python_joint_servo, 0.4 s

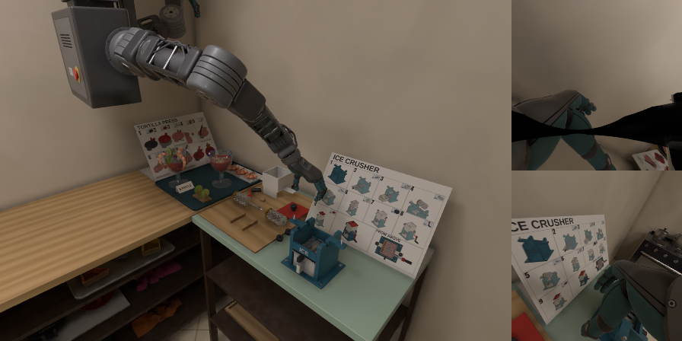R joints 46 86 -84 106 29 -52 125, 440 -541 1063, 20 15 -97, 39 -92 -6, 63, tips 15 4 125, 21 82 126, 4 83 126, -13 82 121. L joints 104 -20 53 87 -64 -115 -54, 532 393 1635, 0 0 -100, -100 0 0, 96, tips 15 12 123, 21 -106 124, 4 -106 125, -13 -107 122. Torso joints 707. Base. Camera -263 -1113 1551, 57 70 -42, 77 -63 0
right.servo_j([0.801, 1.506, -1.475, 1.851, 0.509, -0.903, 2.176])
right.gripper.move(0.063)
right.move_thumb(0.015, 0.004, 0.125)
right.move_index(0.021, 0.082, 0.126)
right.move_middle(0.004, 0.083, 0.126)
right.move_ring(-0.013, 0.082, 0.121)
left.servo_j([1.807, -0.345, 0.925, 1.520, -1.117, -2.010, -0.945])
left.gripper.move(0.096)
left.move_thumb(0.015, 0.012, 0.123)
left.move_index(0.021, -0.106, 0.124)
left.move_middle(0.004, -0.106, 0.125)
left.move_ring(-0.013, -0.107, 0.122)
torso.move(0.707)
base.move(0.000, 0.000, 0.000)

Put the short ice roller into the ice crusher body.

right.servo_j([0.788, 1.466, -1.485, 1.807, 0.567, -0.750, 1.879])
right.gripper.move(0.052)
right.move_thumb(0.015, 0.012, 0.125)
right.move_index(0.021, 0.080, 0.126)
right.move_middle(0.004, 0.081, 0.126)
right.move_ring(-0.013, 0.081, 0.121)
